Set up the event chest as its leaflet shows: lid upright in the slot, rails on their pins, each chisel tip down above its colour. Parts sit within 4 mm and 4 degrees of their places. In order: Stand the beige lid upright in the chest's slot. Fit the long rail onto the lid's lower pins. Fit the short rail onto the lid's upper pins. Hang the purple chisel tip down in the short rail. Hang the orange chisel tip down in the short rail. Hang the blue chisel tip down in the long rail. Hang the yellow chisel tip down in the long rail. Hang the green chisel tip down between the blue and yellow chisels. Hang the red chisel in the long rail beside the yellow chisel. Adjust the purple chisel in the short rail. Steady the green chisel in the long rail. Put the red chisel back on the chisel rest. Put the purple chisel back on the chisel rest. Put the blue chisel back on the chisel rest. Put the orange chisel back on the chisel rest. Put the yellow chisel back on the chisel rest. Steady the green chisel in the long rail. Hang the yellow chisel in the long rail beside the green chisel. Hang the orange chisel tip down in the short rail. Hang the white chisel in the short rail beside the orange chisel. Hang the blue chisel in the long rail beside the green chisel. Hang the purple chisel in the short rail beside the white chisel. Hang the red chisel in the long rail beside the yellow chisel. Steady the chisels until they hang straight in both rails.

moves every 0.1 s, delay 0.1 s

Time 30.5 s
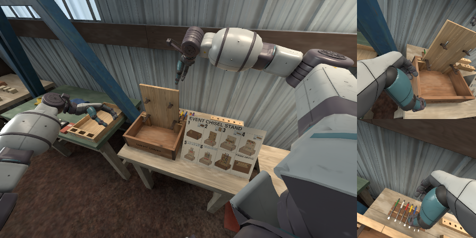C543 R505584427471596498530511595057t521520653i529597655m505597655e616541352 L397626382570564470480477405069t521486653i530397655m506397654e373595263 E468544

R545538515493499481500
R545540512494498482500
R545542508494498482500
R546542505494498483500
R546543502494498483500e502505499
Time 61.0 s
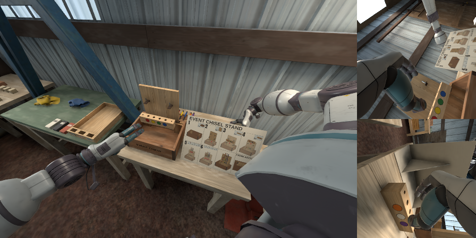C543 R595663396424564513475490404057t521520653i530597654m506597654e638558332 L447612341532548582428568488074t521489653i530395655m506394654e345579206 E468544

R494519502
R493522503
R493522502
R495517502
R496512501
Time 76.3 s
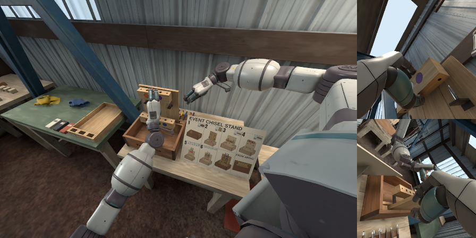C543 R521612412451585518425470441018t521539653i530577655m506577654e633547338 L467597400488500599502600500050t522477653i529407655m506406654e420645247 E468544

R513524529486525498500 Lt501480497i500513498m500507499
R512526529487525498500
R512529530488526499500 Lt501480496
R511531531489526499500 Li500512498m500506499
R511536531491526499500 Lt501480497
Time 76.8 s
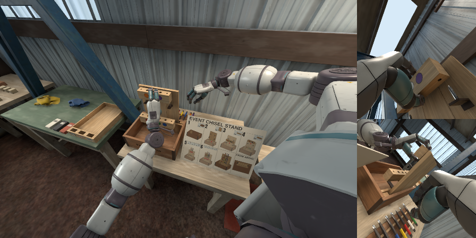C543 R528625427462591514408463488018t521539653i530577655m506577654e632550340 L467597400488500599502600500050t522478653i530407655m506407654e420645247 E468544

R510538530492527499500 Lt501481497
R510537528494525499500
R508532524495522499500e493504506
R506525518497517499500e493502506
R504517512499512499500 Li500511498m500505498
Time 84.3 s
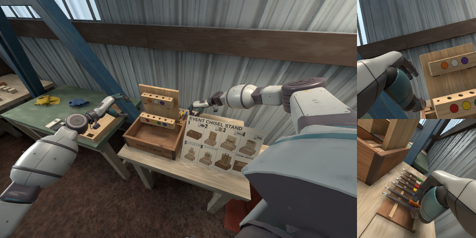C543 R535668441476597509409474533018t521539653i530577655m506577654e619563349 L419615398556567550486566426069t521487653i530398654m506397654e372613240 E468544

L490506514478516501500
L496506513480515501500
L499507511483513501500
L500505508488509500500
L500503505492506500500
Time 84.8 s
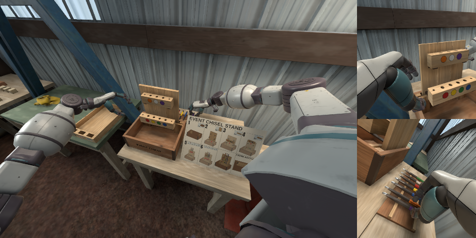C543 R535668440476597509409474533018t521539653i530577655m506577654e618563348 L416619403564577508464538415069t521487653i530398654m506397654e375595266 E468544

hold
hold
L500501499
hold
hold
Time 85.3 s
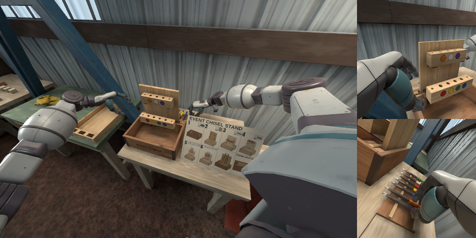C543 R535668441476597509409474532018t521539653i530577655m506577654e618563349 L416619403563577504462535414069t521487653i530398654m506397654e377593269 E468544

hold
hold
L500500501
hold
hold
hold
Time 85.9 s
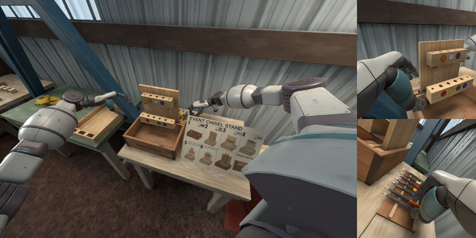C543 R535668441476597509409474532018t521539653i530577655m506577654e618563349 L416619403563577504462535414069t521487653i530398654m506397654e377593269 E468544

hold
R500501500
R500502499
R501504498
R501504497
R501505497
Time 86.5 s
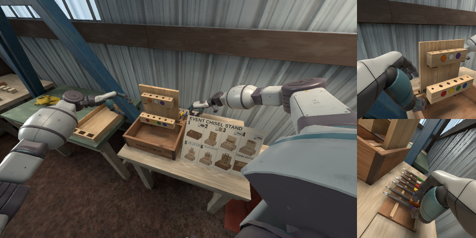C543 R535669440476597509409474533018t521539653i530577655m506577654e618563348 L416619403563577504462535414069t521487653i530398654m506397654e377593269 E468544

R500505498
R500505498
R500505498
R500505498
R500505499
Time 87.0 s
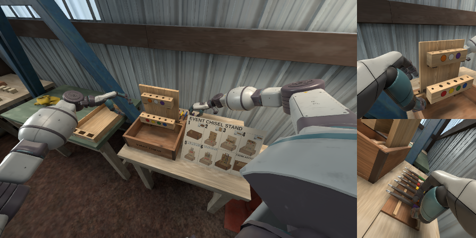C543 R535672439476597509409474532018t521539653i530577655m506577654e619564348 L416619403563577504462535414069t521487653i530398654m506397654e377593269 E468544

R500504500
R500504501
R500503500
R500503500
hold
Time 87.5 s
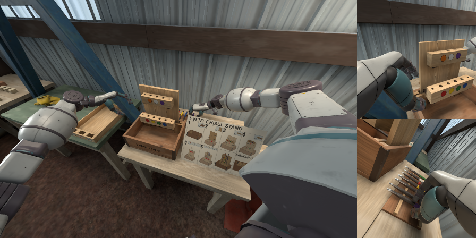C543 R535673439476597509409474533018t521539653i530577655m506577654e618565348 L416619403563577504462535414069t521487653i530398654m506397654e377593269 E468544

R500500500
hold
hold
hold
hold
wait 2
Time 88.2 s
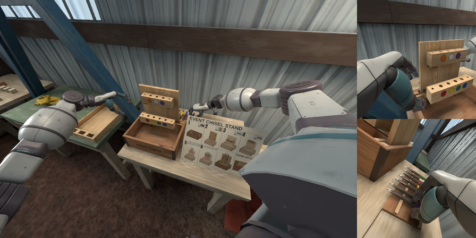C543 R535673439476597509409474533018t521539653i530577655m506577654e618566348 L416619403563577504462535414069t521487653i530398654m506397654e377593269 E468544

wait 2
R502500499
R504500498
R505501498
R505501498
R504500499
hold
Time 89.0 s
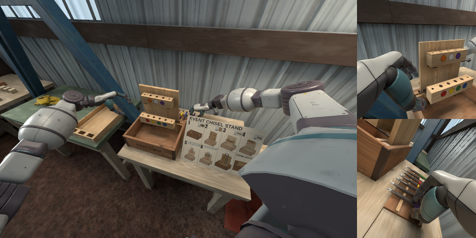C543 R537674438476597509409474532018t521539653i530577655m506577654e619565348 L416619403563577504462535414069t521487653i530398654m506397654e377593269 E468544

hold
hold
hold
hold
R499499500500501500500
R497499501
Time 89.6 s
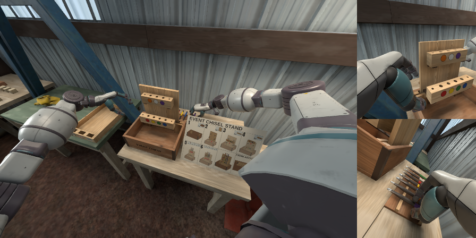C543 R537673438476597509409474532018t521539653i530577655m506577654e619565347 L416619403563577504462535414069t521487653i530398654m506397654e377593269 E468544

R495499502
R495500502499500500500
R496502501
R498503501
R499504500
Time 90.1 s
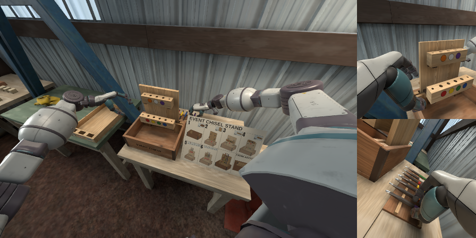C543 R535673439476597508409475534018t521539653i530577655m506577654e618565348 L416619403563577504462535414069t521487653i530398654m506397654e377593269 E468544

R500505500
R500505500
R500505500
R500505500
R500500500t500499501
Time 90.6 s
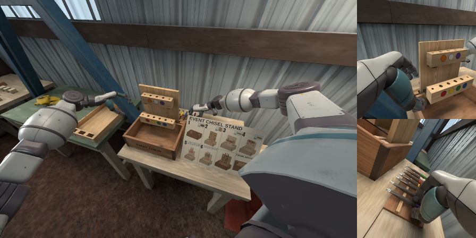C543 R535675439476597508409474534018t521539653i530577655m506577654e617567349 L416619403563577504462535414069t521487653i530398654m506397654e377593269 E468544

hold
R499500501
hold
hold
hold
Rt499501500i500499500
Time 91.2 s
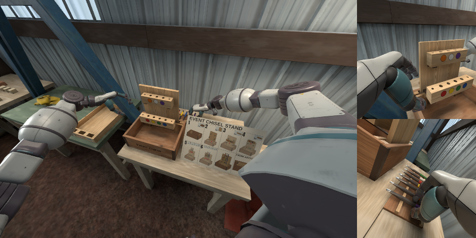C543 R535675439476597508409475534018t522539653i530577655m506577654e617566349 L416619403563577504462535414069t521487653i530398654m506397654e377593269 E468544

Rt500505500i500496500m500496500
Rt500506500i500495500
Rt500506500i500495500m500495500
Rt500500499m500495500
Rt500505499i500497499m500499500
Rt501511496i500494497m500498498
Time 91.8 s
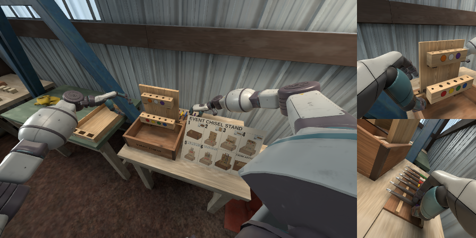C543 R535675439476597508409475534010t521542654i530573655m506572655e617567349 L416619403563577504462535414069t521487653i530398654m506397654e377593269 E468544

Rt502518494i499491496m500497497
Rt502517494i499490496
Rt501515495i500489496m501495498
Rm501494498
hold
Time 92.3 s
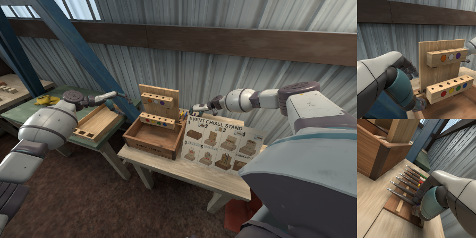C543 R535675439476597508409475534007t521546652i530573654m506574654e617567348 L416619403563577504462535414069t521487653i530398654m506397654e377593269 E468544

hold
R500496500t501512496i499490497
R501491500501501501500t501510497i499492497m500495498
R501483499502502501500t501509498i499493498m500496498
R502475498504504502500t501508498
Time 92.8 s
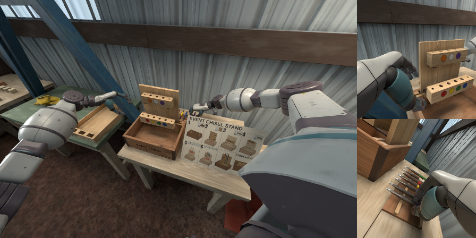C543 R535673439475596509410474534008t521545653i530573654m506574654e618566348 L416619403563577504462535414069t521487653i530398654m506397654e377593269 E468544

R501464498508507503500t501507498
R500457498511510505500i500494498m500497499
R497455499513511505500t501507498
R495459500513511504500t501507498
R492461501513511503500
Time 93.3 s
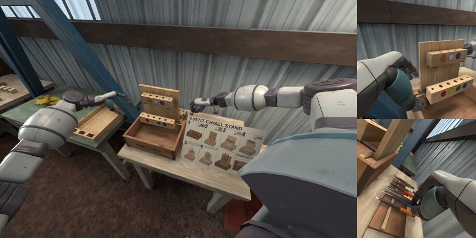C543 R535654439473592529417462542008t521544653i530573654m506573654e630559340 L416619403563577504462535414069t521487653i530398654m506397654e377593269 E468544

R490461502512510501500i500495499
R489460502511509500500
R487456504511509500500t501506499e508501491
R482452505512509498500
R478445507513510496500m500498499
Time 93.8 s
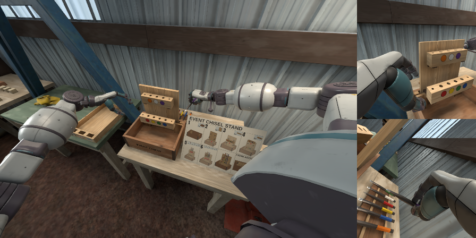C543 R529633441479583551425453547009t522544653i530572655m506573654e638557332 L416619403563577504462535414069t521487653i530398654m506397654e377593269 E468544

R474440508513509494500
R473442506512509493500
R472442506512509492500
R471443504513508491500
R470443502513507490500
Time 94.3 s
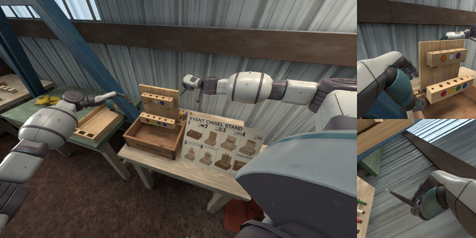C543 R517604446499572570427452548008t522544654i530572655m506573654e635556336 L416620403563577504462535414069t521487653i530398654m506397654e377593269 E468544

R469444499513507489500
R468445493513507489500e471503524
R467447486513506488500e470501524
R467452478513505486500e469501523
R467458470513504486500e468502522
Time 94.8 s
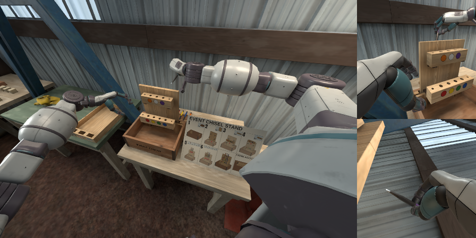C543 R503575443520553583423456547008t522544654i530572655m506573654e622558346 L416619403563577504462535414069t521487653i530398654m506397654e377593269 E468544

R467465461512503486500e469501520
R469472454510502486500
R470477448509501486500
R472485445508500486500
R474492442507500486500e467503517
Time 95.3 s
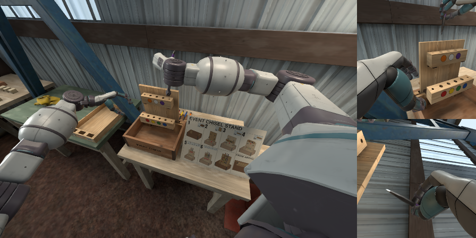C543 R487559422533530589415468542008t522544654i530572655m506573654e607559357 L416620404563577504462535414069t521487653i530398654m506397654e377593269 E468544

R476497442507500485500e465502516
R478504446507500485500e464504515
R481509453506500486500
R487518466505500487500
R493522481505500488500
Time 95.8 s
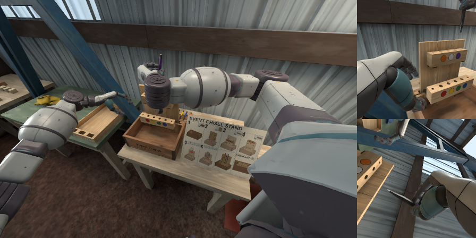C543 R477560395537509592408488538008t522544654i530572655m506573654e588562365 L416620403563577504462535414069t521487653i530398654m506397654e377593269 E468544

R499525498505501491500
R503526510503501493500
R505523517502501496500e510503496
R506518518501500498500e511500496
R504513513
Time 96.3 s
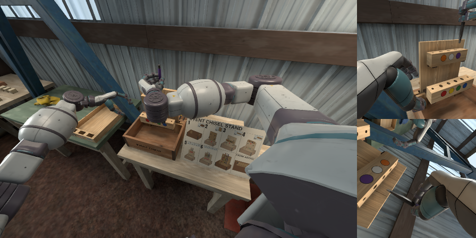C543 R477571398539500592408495539008t522544654i530572655m506573654e589565363 L416619404563577504462535414069t521487653i530398654m506397654e377593269 E468544

R503509508
R501502504
hold
hold
hold
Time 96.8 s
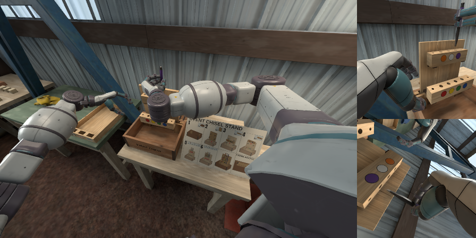C543 R478573401539500592408496539008t522544654i530572655m506573654e591565363 L416619403563577504462535414069t521487653i530398654m506397654e377593269 E468544

R500500500500500499500
R500502500
R499504499500500498500
R498505499500500498500t499507498
R498505500500500497500
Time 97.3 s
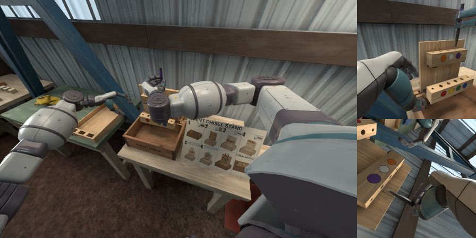C543 R478574400539499592408498539008t522544654i530572655m506573654e591566363 L416619403563577504462535414069t521487653i530398654m506397654e377593269 E468544

R499506500
R500506500
R500506500
R500506500
R500506500
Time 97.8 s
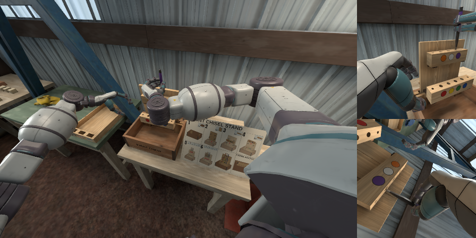C543 R478577400539499592408500539008t521544654i530572655m506573654e590567363 L416619403563577504462535414069t521487653i530398654m506397654e377593269 E468544

R500506500
R500506500
R500506500
R501506500
R500506500
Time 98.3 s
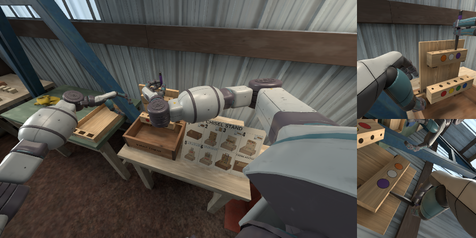C543 R478580400539499592408500539008t521544654i530572655m506573654e590569362 L416619403563577504462535414069t521487653i530398654m506397654e377593269 E468544

R500506500
R500505500
R500505500
R500506500499499499500
R500506500
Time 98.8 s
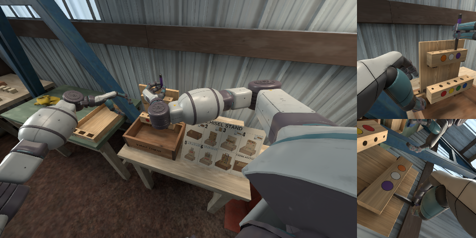C543 R478583401539499592408500539008t521544654i530572655m506573654e590570362 L416619403563577504462535414069t521487653i530398654m506397654e377593269 E468544

R500506500e500499500
R500506500e499499500
R500506500
R500506500
R500506500
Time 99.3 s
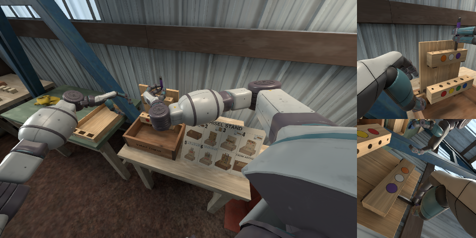C543 R478586401538499592408501538008t521544654i530572655m506573654e591570362 L416619403563577504462535414069t521487653i530398654m506397654e377593269 E468544

R500504500t501506498i499495498
hold
R500500500
hold
hold
R500500500
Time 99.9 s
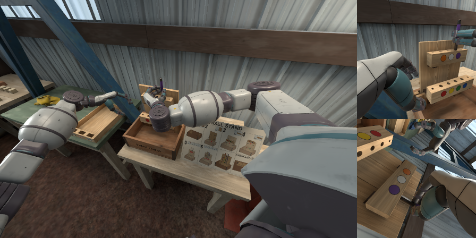C543 R478588401538499593407501538008t522544653i529572655m506573654e591571362 L416619403563577504462535414069t521487653i530398654m506397654e377593269 E468544

R500501501501501500500
hold
R500501500
R500500500501500501500
hold
hold
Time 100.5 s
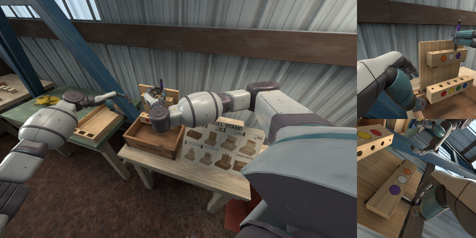C543 R478588401539498592408500539008t522544653i529572655m506573654e590572362 L416619403563577504462535414069t521487653i530398654m506397654e377593269 E468544

hold
R500500499
hold
R500501499
R500501499
R500502499501500499500
hold
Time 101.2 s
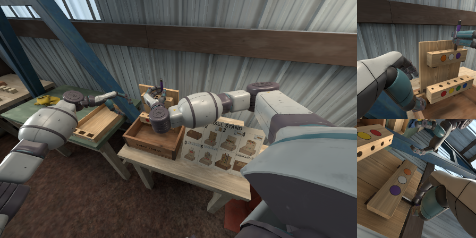C543 R478589401539498592408499539008t522544653i529572655m506573654e590572362 L416619403563577504462535414069t521487653i530398654m506397654e377593269 E468544

R501501499
Rt500505499i500497499m500499500
Rt500502500i500499500
R500500500t500499500i500500499m500501500
Ri500501500
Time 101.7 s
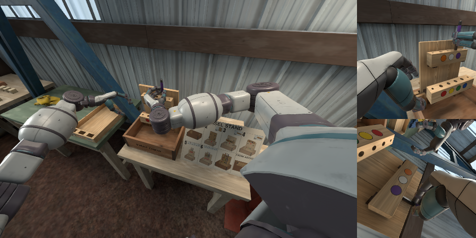C543 R478589400539497592408500539009t522544654i529573655m506573654e590573361 L416619403563577504462535414069t521487653i530398654m506397654e377593269 E468544

Rt500499500m500501500
Rt500499500i500501500m500502500
Rt500497500i500503500m500503500
Rt500494500i500505500m500505500
hold
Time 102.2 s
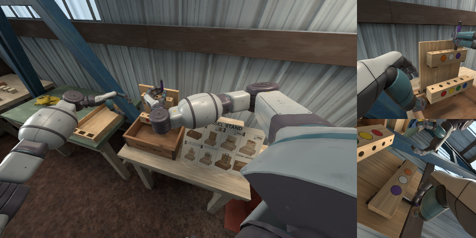C543 R478589400539497592408500539014t522541654i530575655m506576654e590573361 L416619403563577504462535414069t521487653i530398654m506397654e377593269 E468544

Rm500502500
hold
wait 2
R499500498
R497501494
R495501488499499501500
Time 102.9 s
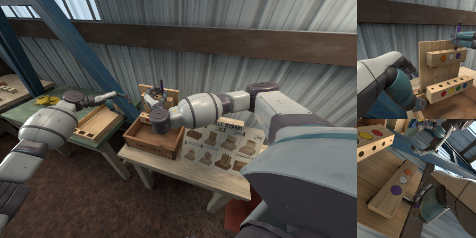C543 R478589400539497592408500539022t522536654i530579655m506579654e590573362 L416619403563577504462535414069t521487653i530398654m506397654e377593269 E468544

R492500484497499501500t500502500i500498500m500499500
R488496482494498502500t500504499e487500504
R482493484490497504500t500508499i500496499m500498500e485497506
R477488495485496506500t500501500i500499500e487492506
R472483508480494508500e490487506
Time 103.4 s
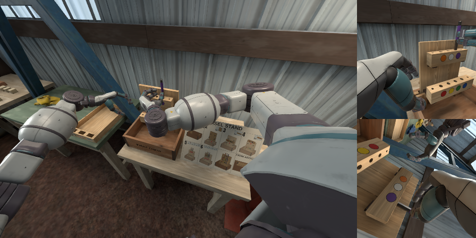C543 R473588393536506593407500536017t522540653i530577654m506578654e585573363 L416619403563577504462535414069t521487653i530398654m506397654e377593269 E468544

R470477524477493509500i500501500e496480506
R471477537475493510500t500498500e500479505
R477478548475493511500e506479502
R487481554475494512500e513480500
R502489555475494512500
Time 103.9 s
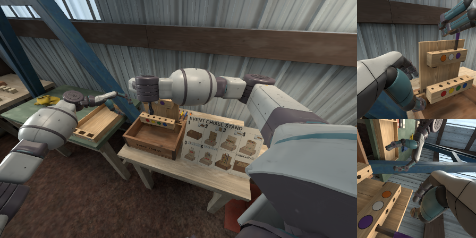C543 R458580405523545586404497527018t521539653i530577654m506577654e582565366 L416619403563577504462535414069t521487653i530398654m506397654e377593269 E468544

R516497553477494511500
R531506547479495511500
R543514541481496510500
R552522534483497509500
R556527528485497508500e547495477
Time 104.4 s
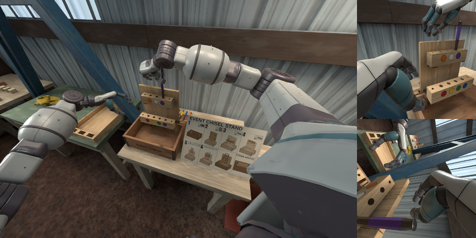C543 R466581428506577563403489522018t521539653i530577654m506577654e597560361 L416619403563577504462535414069t521487653i530398654m506397654e377593269 E468544

R558530522486498507500
R558532518488499507500
R556537513489499506500
R554539511489499505500
R552541509490499505500
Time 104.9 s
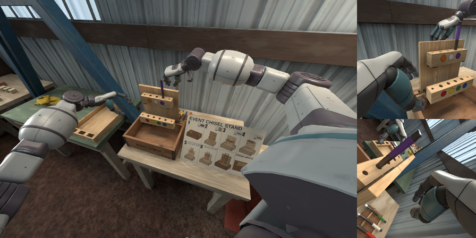C543 R494598438493590544404482522018t521539653i530577654m506577654e618559350 L416620403563577504462535414069t521487653i530398654m506397654e377593269 E468544

R550544508490500504500
R546548507490501504500
R542550507490501504500
R537554506491501505500e506509493
R531558505491501505500e501513497
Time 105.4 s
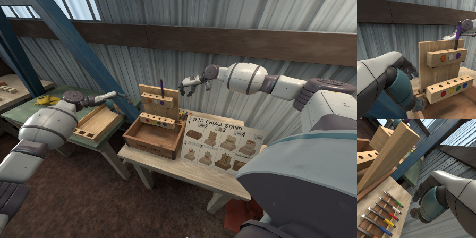C543 R518620441485595528406478526018t521539653i530577654m506577654e628561341 L416619404563577504462535414069t521487653i530398654m506397654e377593269 E468544

R523560505491501504500e494519501
R517563504491501503500e488526504
R510559504492501503500e485529504
R505557503493502503500e483530505
R500549502e483527505
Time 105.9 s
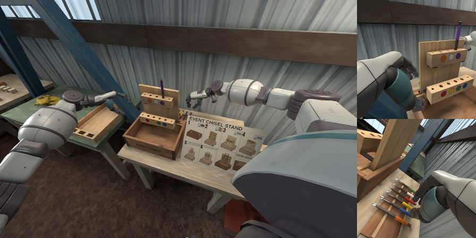C543 R529653442477597512408475531018t521539653i530577654m506577654e623574342 L416619403563577504462535414069t521487653i530398654m506397654e377593269 E468544

R498538502498501501500e486521503
R498523502
R499517499
R499507500
hold
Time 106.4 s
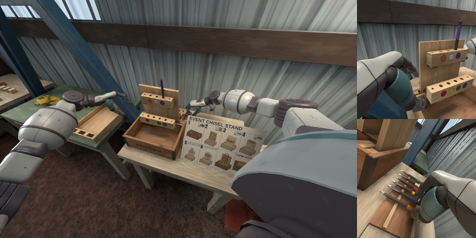C543 R529668443476597509409474533018t521539653i530577654m506577654e618581343 L416620403563577504462535414069t521487653i530398654m506397654e377593269 E468544

hold
hold
R499502499
R498505498
R496509496
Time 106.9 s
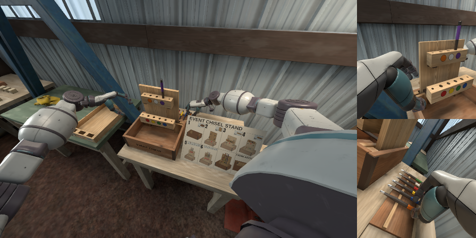C543 R529668443476597509409474533018t521539653i530577654m506577654e618581343 L416619403563577504462535414069t521487653i530398654m506397654e377593269 E468544

R496511496499499500500
R496511498
R497509500
R498507501
R499505500
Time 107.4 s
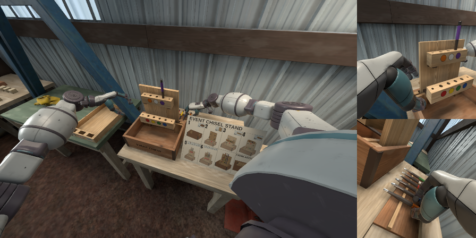C543 R527673442476597508409475532018t521539653i530577654m506577654e616584343 L416619403563577504462535414069t521487653i530398654m506397654e377593269 E468544

R500503500
R500501500
hold
Rt500502500i500499500m500499500
Rt500505500i500496500m500495500 L500500500
hold
